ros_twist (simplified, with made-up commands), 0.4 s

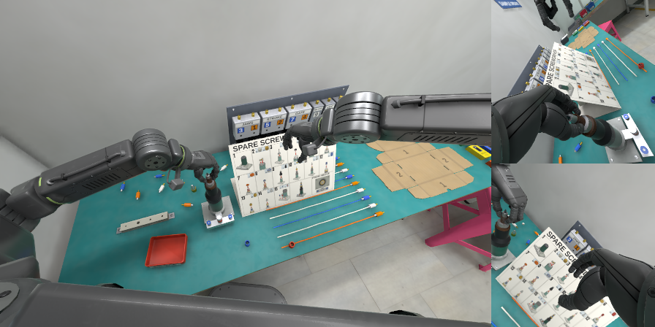R 462 -100 331, 0 0 -100, 86 50 0, 40, tips 12 13 105, 20 66 105, 5 65 105, -8 34 56, -18 33 50. L 425 141 237, 0 0 -100, -65 76 0, 13, tips 12 -26 105, 20 -51 105, 5 -50 106, -9 -34 56, -18 -32 50. Base. Head 4 52. Camera 128 6 700, 61 5 -79, 8 -100 0

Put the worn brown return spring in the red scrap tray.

right_twist: {linear: {x: 0.000, y: 0.000, z: 0.000}, angular: {x: 0.00, y: 0.00, z: 0.00}}
right_gripper: {position: 0.040}
right_thumb: {thumb_x: 0.000, thumb_y: 0.000, thumb_z: 0.000}
right_index: {index_x: 0.000, index_y: 0.000, index_z: 0.000}
right_middle: {middle_x: 0.000, middle_y: 0.000, middle_z: 0.000}
right_ring: {ring_x: 0.000, ring_y: 0.000, ring_z: 0.000}
right_little: {little_x: 0.000, little_y: 0.000, little_z: 0.000}
left_twist: {linear: {x: 0.000, y: 0.000, z: 0.000}, angular: {x: 0.00, y: 0.00, z: 0.00}}
left_gripper: {position: 0.000}
left_thumb: {thumb_x: 0.002, thumb_y: -0.016, thumb_z: -0.006}
left_index: {index_x: 0.000, index_y: 0.004, index_z: 0.000}
left_middle: {middle_x: 0.000, middle_y: 0.004, middle_z: -0.003}
left_ring: {ring_x: 0.000, ring_y: 0.000, ring_z: -0.005}
left_little: {little_x: 0.000, little_y: 0.000, little_z: 0.000}
cmd_vel: {linear: {x: 0.000, y: 0.000}, angular: {z: 0.000}}
head: {pan: 0.00, tilt: 0.00}
